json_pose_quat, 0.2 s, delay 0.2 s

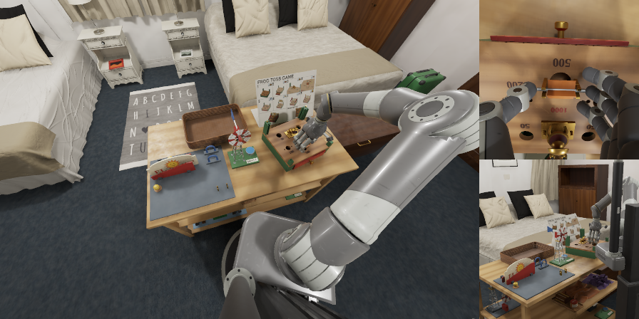R 639 -58 111, -1 2 -100, -65 76 2, 76, tips 0 -47 176, 30 43 178, 0 52 178, -30 42 178. Camera 7 173 838, 51 13 -85, 25 -97 0
{"arm": {"position": [0.639, -0.058, 0.111], "rotation": [0.000, 0.349, -0.937, -0.008], "gripper": 0.076, "thumb": [0.000, -0.047, 0.176], "index": [0.030, 0.043, 0.178], "middle": [0.000, 0.052, 0.178], "ring": [-0.030, 0.042, 0.178]}}

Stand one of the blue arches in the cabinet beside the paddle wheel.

{"arm": {"gripper": 0.091, "thumb": [0.000, -0.057, 0.176], "index": [0.030, 0.055, 0.178], "middle": [0.000, 0.056, 0.178], "ring": [-0.030, 0.055, 0.178]}}
